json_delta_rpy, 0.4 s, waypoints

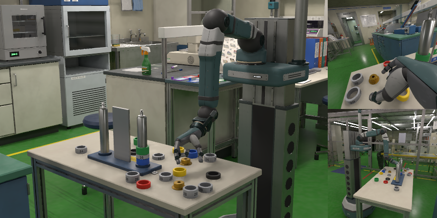R 629 149 74, 43 63 -65, 83 -56 1, 44, tips 16 7 125, 15 87 126, 6 44 74. Base. Camera 1730 1159 593, -68 -70 -22, -72 70 -1

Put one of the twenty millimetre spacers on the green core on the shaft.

{"arm": {"position": {"x": 17.1, "y": 70.6, "z": -26.1}, "rotation": {"roll": 0.8, "pitch": 0.1, "yaw": 5.5}, "grip": 0.45, "thumb": {"thumb_x": 0.0, "thumb_y": 2.1, "thumb_z": 0.0}, "index": {"index_x": 0.0, "index_y": -1.5, "index_z": 0.0}, "middle": {"middle_x": 0.0, "middle_y": 0.2, "middle_z": -0.5}}}
